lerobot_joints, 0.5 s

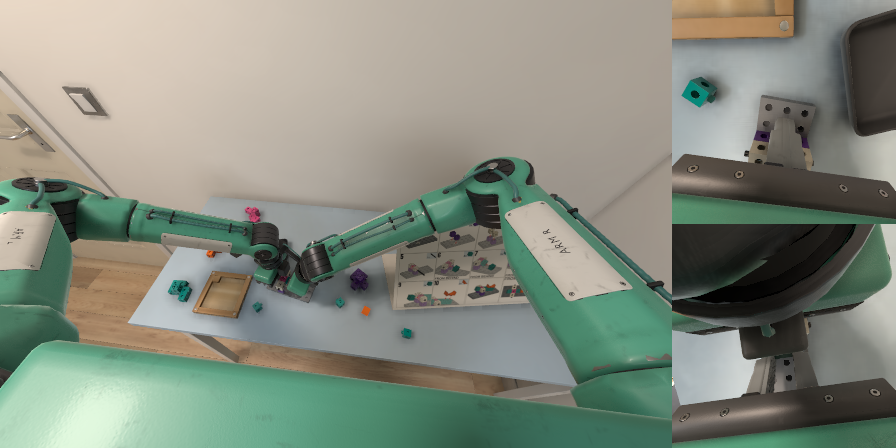R joints 83 0 -122 99 51 -37 43, 443 175 826, 15 47 -87, 97 -22 5, 19. L joints 77 47 -115 114 65 -64 -27, 454 223 802, 1 1 -100, 98 -21 0, 0. Torso joints 700. Base. Head 6 50. Camera 132 10 1486, 64 7 -77, 11 -99 0
{"right_j1.pos": 82.9, "right_j2.pos": 0.5, "right_j3.pos": -122.1, "right_j4.pos": 98.7, "right_j5.pos": 50.9, "right_j6.pos": -36.9, "right_j7.pos": 43.4, "right_grip.pos": 18, "left_j1.pos": 77.0, "left_j2.pos": 46.9, "left_j3.pos": -115.1, "left_j4.pos": 113.9, "left_j5.pos": 64.8, "left_j6.pos": -63.8, "left_j7.pos": -26.9, "left_grip.pos": 0, "t1.pos": 699.6, "forward.pos": 0.0, "left.pos": 0.0, "turn_left.pos": 0.0, "pan.pos": 6.3, "tilt.pos": 50.0}

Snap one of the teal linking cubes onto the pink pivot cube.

{"right_j1.pos": 83.5, "right_j2.pos": -0.3, "right_j3.pos": -122.4, "right_j4.pos": 96.8, "right_j5.pos": 56.0, "right_j6.pos": -34.5, "right_j7.pos": 40.4, "right_grip.pos": 12, "left_j1.pos": 76.8, "left_j2.pos": 46.8, "left_j3.pos": -115.1, "left_j4.pos": 113.8, "left_j5.pos": 64.8, "left_j6.pos": -63.6, "left_j7.pos": -26.8, "left_grip.pos": 0, "t1.pos": 699.5, "forward.pos": 0.0, "left.pos": 0.0, "turn_left.pos": 0.0, "pan.pos": 6.3, "tilt.pos": 50.0}
